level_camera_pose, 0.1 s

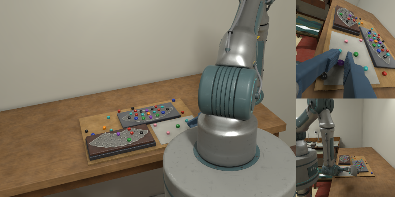R 111 716 1114, -87 50 1, -5 -12 99, 16. Base. Camera 755, -4 47 88, 100 8 0
R528679528413550501495488599016 B500500500

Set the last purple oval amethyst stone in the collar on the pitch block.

R520674526413549499492489599009
